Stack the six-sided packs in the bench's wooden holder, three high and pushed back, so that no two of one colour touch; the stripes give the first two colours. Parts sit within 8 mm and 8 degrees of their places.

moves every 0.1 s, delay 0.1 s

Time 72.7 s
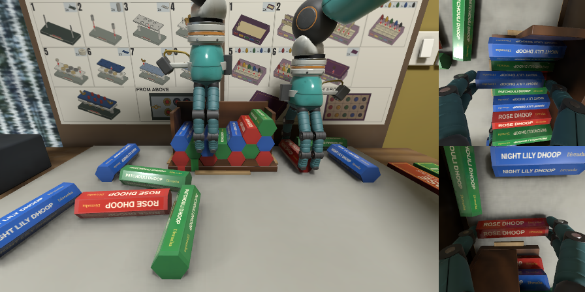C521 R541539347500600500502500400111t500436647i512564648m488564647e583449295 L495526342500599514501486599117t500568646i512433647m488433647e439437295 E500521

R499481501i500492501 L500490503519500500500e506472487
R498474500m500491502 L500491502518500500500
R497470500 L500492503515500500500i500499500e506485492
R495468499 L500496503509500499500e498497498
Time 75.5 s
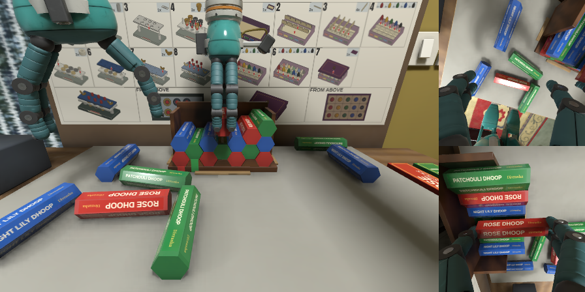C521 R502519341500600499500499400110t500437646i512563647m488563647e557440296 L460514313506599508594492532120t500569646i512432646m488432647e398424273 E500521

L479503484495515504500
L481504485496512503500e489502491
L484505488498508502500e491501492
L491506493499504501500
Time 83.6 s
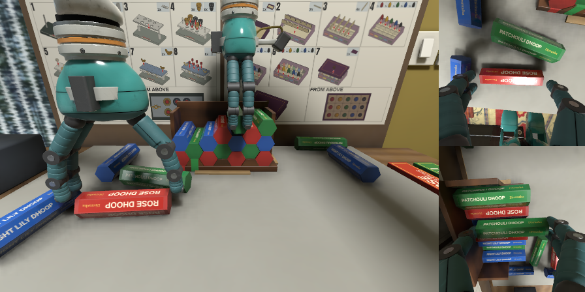C521 R508519341500600500499500400110t500437646i512563647m488564647e562438295 L468535304500600500600500507120t500569646i512432646m488432647e411432286 E500521

R499506500t500508501i500493501m500495501e500502500 L500509500t500496500i500505500m500504500
R500503501t500503501i500498501m500498501e501502500 L500505500t500489500i500511500m500511500
R501502501501500500500t500499500i500501500m500501500e501500500 Lt500497501i500503501m500502501
R500496501506500500500t500498500i500502500m500502500e504490496 L500500500t500494502i500504502m500503502
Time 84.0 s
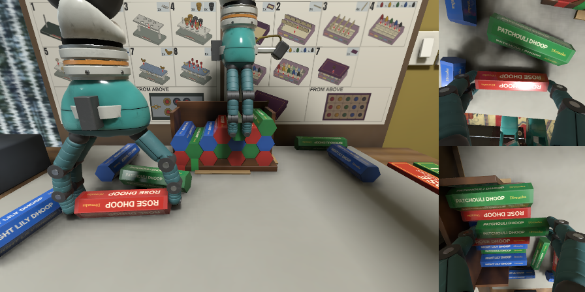C521 R508521342500600500500500400111t500436646i512564647m488564647e561440296 L468539304500600500600500507111t500565645i512437646m488437647e412434288 E500521

R500493500511500500500t500497500i500503500m500503500e506483494 Lt500489502i500507502m500506502
R500490502515500500500i500502500m500502500e507479491 L500497500t500489502m500508502
R500489506517500500500e504478490 L500492500500499501500i500509501m500508501
R500492509513500501500t500499500m500499500e501485493 L502486501500496500500t500490501i500510502m500509501e500492496
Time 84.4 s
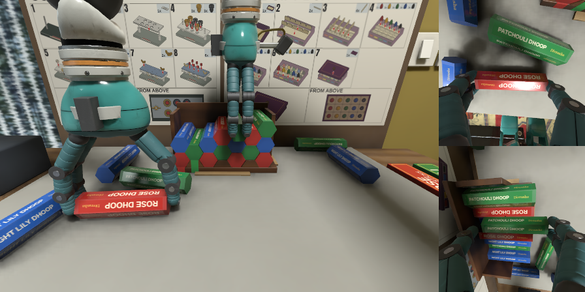C521 R508518343501598518499518402118t500433646i512567647m488568647e564434293 L468539304500600500600500507110t500563646i512436647m488436648e412434287 E500521

R501496510508500500500t500499500 L503481503500492500500e500488494
R500496509505500500500 L505478507500489500500m500508501
R500500504 L507483508500487500500
R500495499 L508485510500486500500
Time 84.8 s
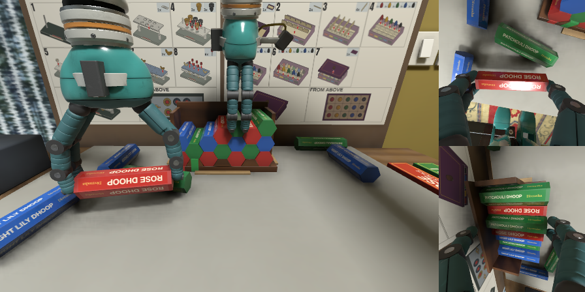C521 R508516347500596529499529404119t500432646i512567647m488567647e563429292 L470530306500600500598500520110t500564646i512437647m488437647e412430285 E500521

R502491494500502500500 L508488510500485500500
R509487492499506501500 L508489510500485500500
R518486494499509502500m500501500 L507490510500486500500
R525488500499513503500 L507492509500486500500
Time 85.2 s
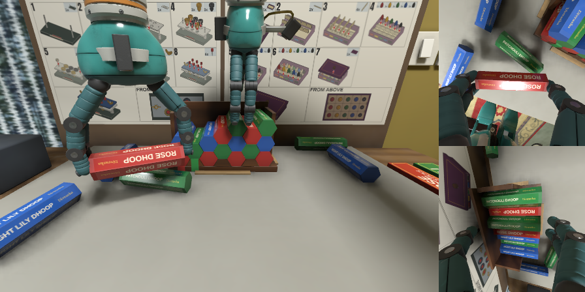C521 R511512344501596528493528404119t500431646i512567647m488567647e565427290 L473525310500600500591500541110t500564646i512437647m488437647e415427285 E500521

R528492504499516504500i500501500 L508493509500485500500
R527496506499517504500t500499500 L507494510500486500500
R525498507499517504500 L507494510500486500500e511495501
R523499508499518504500 L507494510500486500500
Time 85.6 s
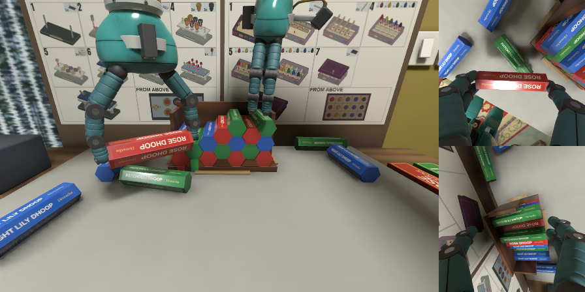C521 R522509346502596527469526408120t500431646i512568647m488568647e574424287 L476522314500600499580500560110t500564646i512437647m488437647e418426286 E500521

R522500508499517504500 L507494510501486500500
R521501508499517504500 L506495510500485500500
R520501507499518504500 L506495511500485500500
R519502507499518504500 L507496511500486500500
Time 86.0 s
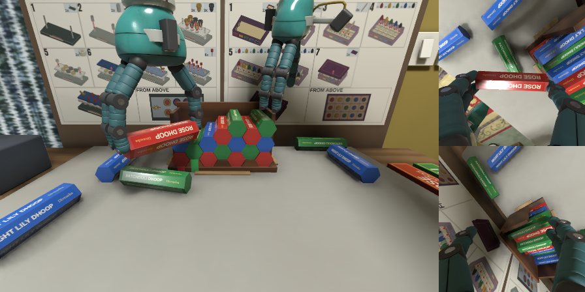C521 R532509349502597524445522419121t500430646i512568647m488568647e579425286 L479520318500600499565500576110t500564646i512437647m488437647e422425286 E500521

R519503508499517504500 L507496511501486500500
R519503508499517504500 L506496511501486500500
R518503507499517504500 L506496511500486500500
R518504507499517503500e503502500 L507497512500486500500
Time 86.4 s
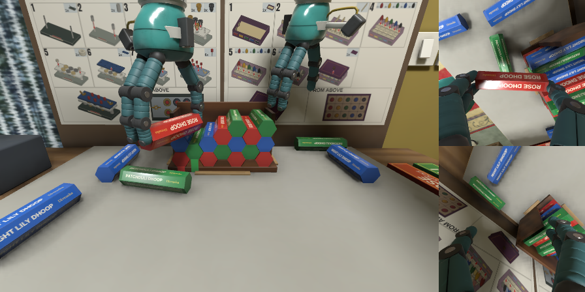C521 R540510352503598522425517436121t500430646i512568647m488568647e582427286 L482518323500600500548500588110t500564646i512437647m488437647e426425287 E500521

R518505508499518503500e502502500 L507498513500485500500
R518506508499517504500e503504501 L506498514500485500500
R519507508499517504500 L506498515500486500500
R519508508499517504500 L506498516500486500500
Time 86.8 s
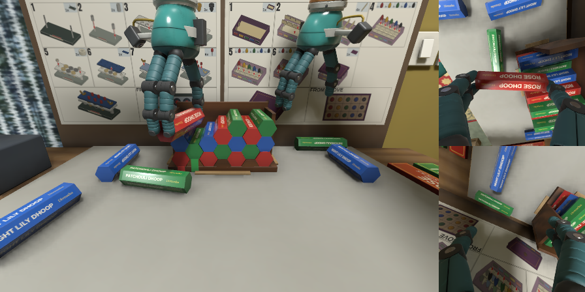C521 R548513356503598519410511458121t500430646i512568647m488568647e583428286 L485517329500600499527501596110t500564646i512437647m488437647e431426289 E500521

R519509509500517504500 L506498517500486500500
R520513509500518504500 L505500518501488500500
R519516509499518504500e507515504 L504501518501490500500
R518520508499516504500e509520506 L502503515500492500500t500489502i500508501
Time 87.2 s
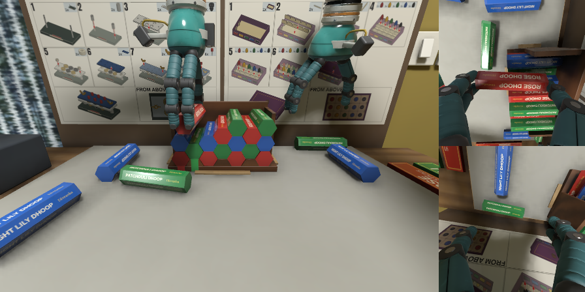C521 R556517360502598518402505483121t500430646i512568647m488568647e586432287 L487517336500600500508500600110t500564646i512437647m488437647e435428291 E500521

R516524507499515503500e507520506 L502504512500495500500
R511523505500511502500e502515505 L501503507
R505522502500508502500 L500505501500499500500
R501512502
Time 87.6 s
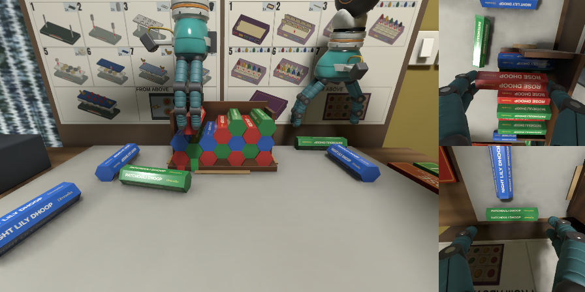C521 R562527362501599516400501503121t500430646i512568647m488568647e588440290 L488518341500600499501501600110t500564646i512437647m488437647e438432292 E500521

R500509500
R500504500500500500500
hold
hold
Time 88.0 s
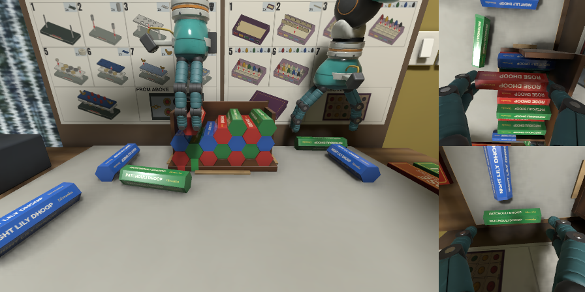C521 R562530362501599516400500505121t500430646i512568647m488568647e588442291 L488518341500600500501500600110t500564646i512437647m488437647e438432292 E500521

L500504501
L500509501
L500512501
L500511501
L500508500e503502501
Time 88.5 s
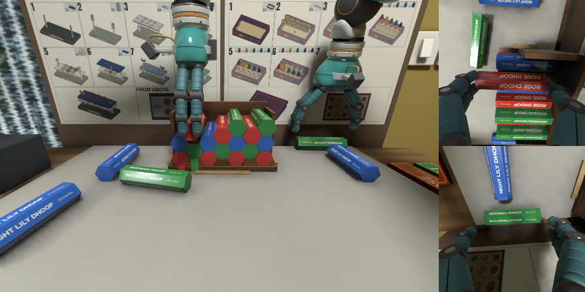C521 R562530362501599516400500505121t500430646i512568647m488568647e588442291 L488522341500600500501500600110t500564646i512437647m488437647e439433293 E500521

L500506500t500492501i500506501m500506501e503499499
L501503501t500497501i500502501m500502501e501501500
L500502501501500500500t500501500i500499500m500499500e501501501
L499497501505500500500t500502500i500498500m500498500
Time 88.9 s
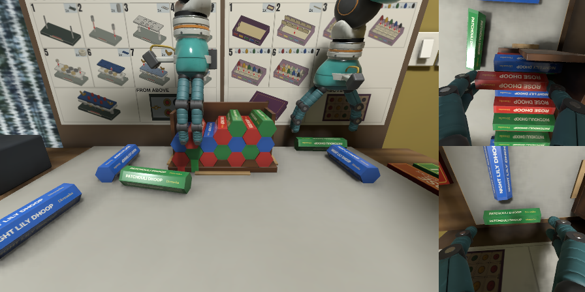C521 R562530362500599516400500505121t500430646i512568647m488568647e588442291 L488525341500600500501500600110t500564646i512436647m488436647e440435294 E500521

L499493500511500500500t500503500i500497500m500497500
R500501499 L500492500515500499500
L500489503518500499500m500499500e498475487
L500489506519500500500t500502500e496482490
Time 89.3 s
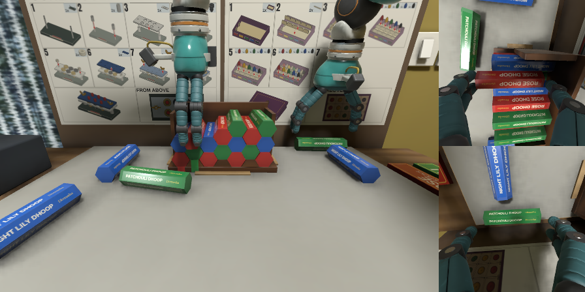C521 R562531362500599516400500505121t500430646i512568647m488568647e588442291 L488523342500599514501486599117t500567646i512433647m488433647e439428291 E500521

L500491507517500500500t500501500e495489493
L501493506512500500500e495494496
L500497504506500500500e496500500
L501499504e496502501
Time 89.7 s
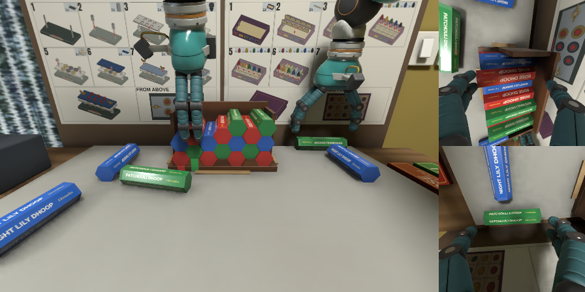C521 R562530362501599516400500505121t500430646i512568647m488568647e588442291 L488519345500593537501463593118t500568646i512432647m488433647e437422288 E500521

L500500503501500500500e494506503
L500496498e494501500
L499492492499498500500e497494496
L497491487498493498500
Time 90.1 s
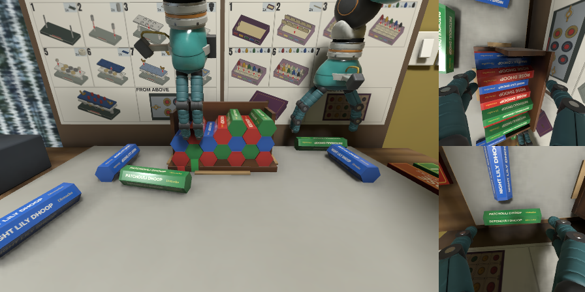C521 R562530362501599516400500505121t500430646i512568647m488568647e588442290 L488518346500592540501460592119t500568646i512432647m488433647e435424288 E500521

L494493484497488497500m500499500
L492495484496484497500
L492498486495483497500
L493500487495483497500e494501500
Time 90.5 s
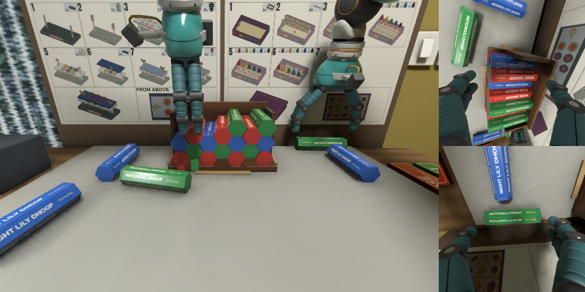C521 R562530362501599516400500505121t500430646i512568647m488568647e588442291 L486514339498593536484464592119t500568646i512432647m488432647e434419285 E500521

L493501487495483497500e490505502
L493502489495483497500t500501500
L493503490495483496500
L493503490496483496500
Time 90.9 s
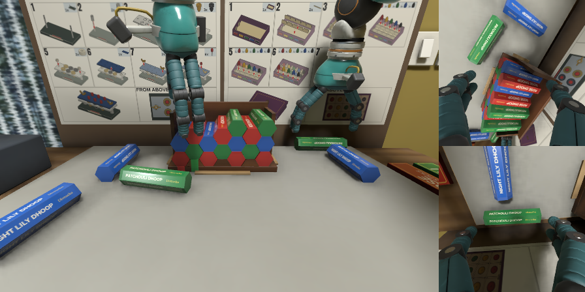C521 R562530362501599516400500505121t500430646i512568647m488568647e588442291 L483515334494596528459472587119t500569646i512432647m488432647e430420285 E500521

L493503490496483497500
L493503491495483497500
L493504491495483497500
L494506491495483497500
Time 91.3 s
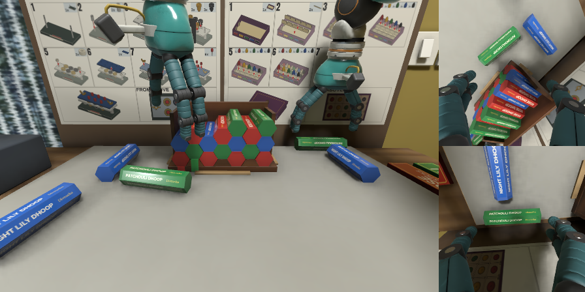C521 R562530362500599516400500505121t500430646i512568647m488568647e588442291 L480516329493598520437480575120t500569646i512432647m488432647e428420285 E500521

L494506491495483496500
L493507492496483496500
L493508492496483497500
L493510492495483497500
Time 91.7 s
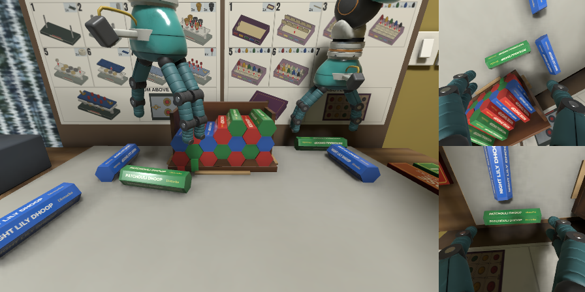C521 R562530362500599516400500505121t500430646i512568647m488568647e588442291 L477519325494599511419489557120t500569646i512432647m488432647e426421285 E500521

L494511492495483496500
L494513493496484496500
L495515493496485497500
L497515495497488498500
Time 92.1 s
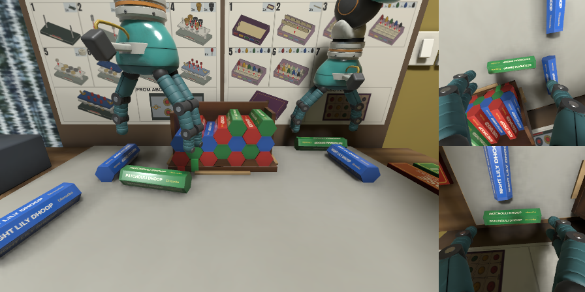C521 R562530362500599516400500505121t500430646i512568647m488568647e588442291 L474524322498600504407497536120t500569646i512432647m488432647e423423286 E500521

L498514498498492498500
L499511499499496499500
L499508500
L500503500500500500500
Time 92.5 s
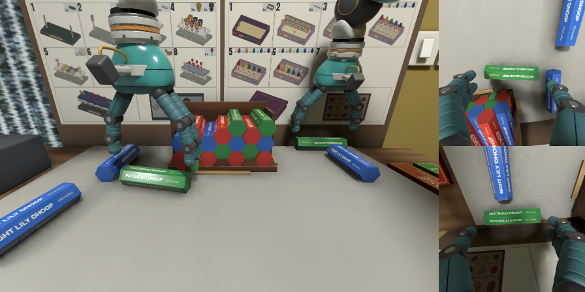C521 R562530362501599516400500505121t500430646i512568647m488568647e588442291 L473530320500600500403500523120t500569646i512432647m488432647e423426287 E500521

hold
hold
L500506500
L500513500e505505504
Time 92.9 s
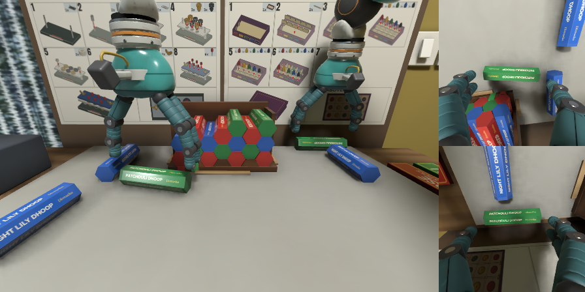C521 R562530362501599516400500505121t500430646i512568647m488568647e588442291 L473530320500600500403500523120t500569646i512432647m488432647e423427288 E500521

L500516500e507506505
L500516500
L500513500
L500510499t500496500i500504500m500503500
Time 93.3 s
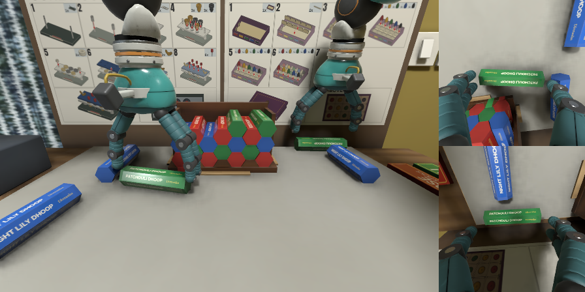C521 R562530362501599516400500505121t500430646i512568647m488568647e588442290 L473537320500600500403500523120t500569646i512432647m488432647e425430290 E500521

L500505500t500489500i500511500m500511500
L500503500t500492500i500504500m500504500
Lt500498501i500501501
L500499500t500493502i500504502m500502501
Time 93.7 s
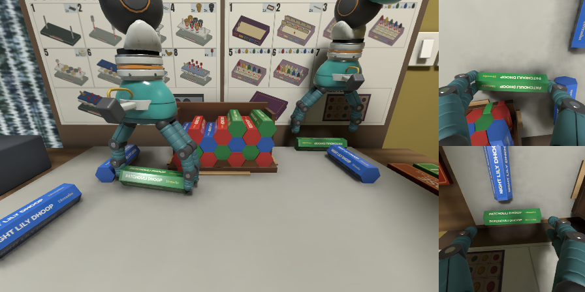C521 R562531362501599516400500505121t500430646i512568647m488568647e588442291 L473540320500600500403500523111t500565645i512437646m488437647e426431290 E500521

L500494500t500490503i500508503m500506503
L500487500500503500500m500507502
L501480501500509500500t500489501i500511501m500509501
L502477501500514500500i500511501m500509501
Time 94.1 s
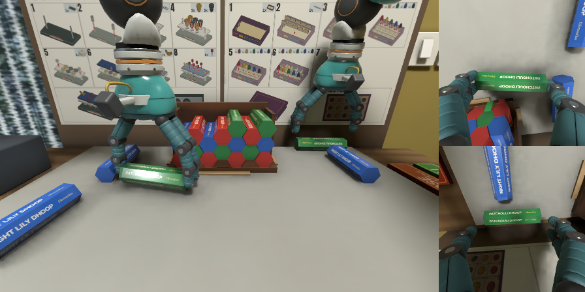C521 R562531362501599516400500505121t500430646i512568647m488568647e588442290 L473537320500600500403500524111t500563647i512436647m488436648e425430290 E500521

L504477502500517500500i500510501
L504479503499518500500
L504482504499518500500
L505483504500519500500
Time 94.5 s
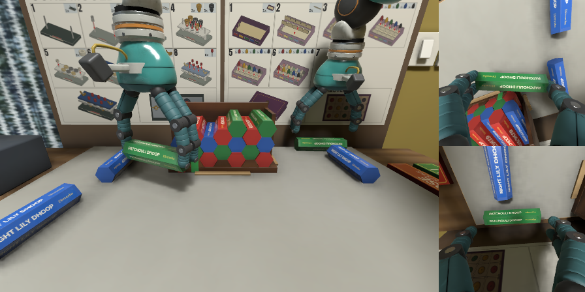C521 R562530362500599516400500505121t500430646i512568647m488568647e588442291 L474527321500600500412500547110t500564646i512437647m488437647e422427287 E500521

L505485504500519500500
L505486505500519500500
L505486506500519500500
L506486506500519500500
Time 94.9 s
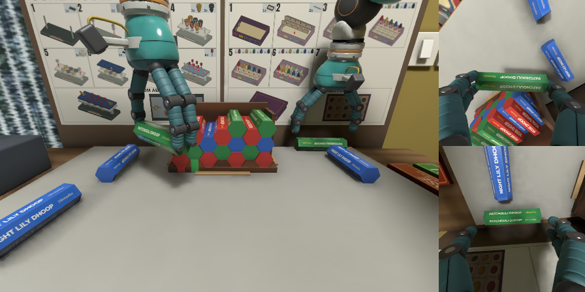C521 R562531362501599516400500505121t500430646i512568647m488568647e588442291 L476521323500600499429501570110t500564646i512437647m488437647e421427287 E500521

L506488507500518500500
L506489508500519500500
L506489510500519500500
L507490511500519500500
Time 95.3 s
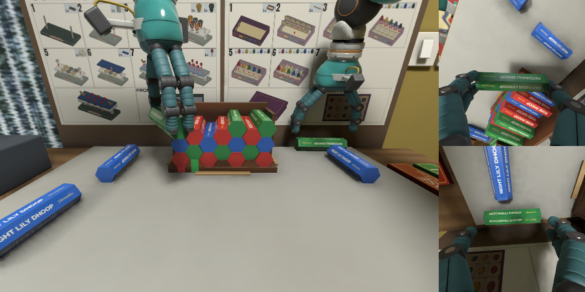C521 R562531362501599516400500505121t500430646i512568647m488568647e588442291 L479515326500600499451501587110t500564646i512437647m488437647e421428288 E500521

L507492513500519500500
L507495516501518500500
L506499519501518500500
L505503520500517500500
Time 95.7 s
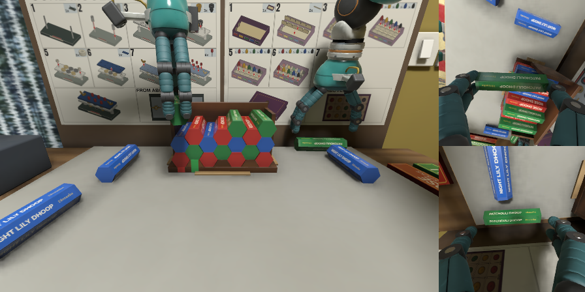C521 R562531362501599516400500505121t500430646i512568647m488568647e588442291 L482511332500600499478501597110t500564646i512437647m488437647e424430290 E500521

L503505519500514500500
L502507516500510500500
L500507509501506500500
L500507504
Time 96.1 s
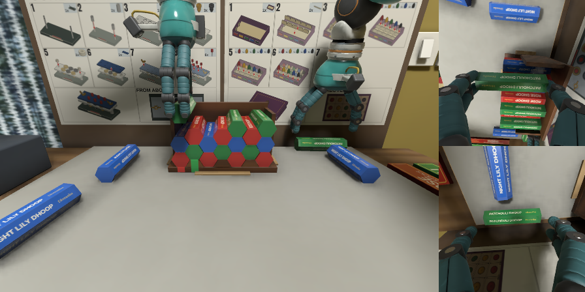C521 R562531362501599516400500505121t500430646i512568647m488568647e588442291 L483513340500600499499501600110t500564646i512437647m488437647e428436293 E500521

hold
L500501500
hold
hold
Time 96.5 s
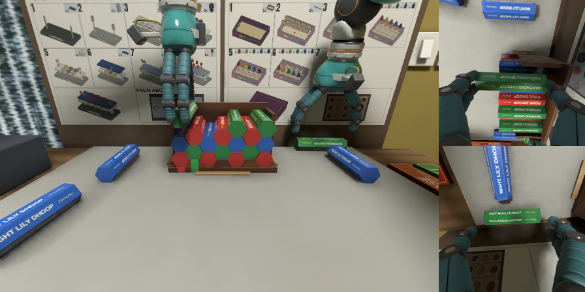C521 R562531362501599516400500505121t500430646i512568647m488568647e588442291 L483515341500600500501500600110t500564646i512437647m488437647e429437293 E500521

R499506499 L499505500
R499513498 L498509501e502501501
R499517499 L497512501
R500516500 L497510501
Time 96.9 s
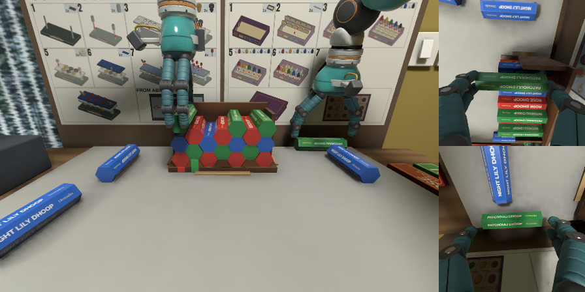C521 R562534362501599516400500505121t500430646i512568647m488568647e588443291 L483518341500600500501500600110t500564646i512437647m488437647e429438294 E500521

R500513500 L496509500
R500509500t500504500i500496500m500497500 L497506500t500491502i500506501m500505501
R500505500t500511500i500489500m500489500 L498503500t500497500i500502500m500502500
R500503500t500504501i500498501m500498501 L499501501t500501500i500499500m500499500
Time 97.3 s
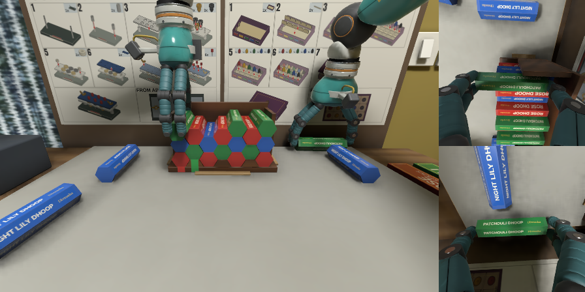C521 R562539362501599516400500505117t500433646i512566647m488566647e587446292 L482521341501600500501500600110t500564646i512437647m488437647e428439294 E500521

Rt500506501i500497501m500497501 L500498501505500500500t500502500i500498500m500498500
Rt500510503i500494502m500494502 L501494500511500500500t500503500i500497500m500497500
R499495500 L501490502515500500500
R499487499500498500500t500511501i500492501m500491501 L500489506517500500500
